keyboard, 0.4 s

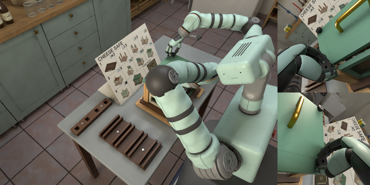R 186 709 889, 0 100 -1, -93 0 -37, 17, tips 7 24 104, 21 52 105, 7 57 105. L 179 708 604, 0 100 0, 92 0 -39, 15, tips 22 -27 103, 21 -56 105, 4 -53 104. Base. Camera 917, 0 76 65, 100 0 0

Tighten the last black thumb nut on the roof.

R> thumb -15 -26 11 index 3 11 4 middle 3 17 7 L> r1 w1 thumb 15 25 11 index 2 -18 6 middle -1 -12 5
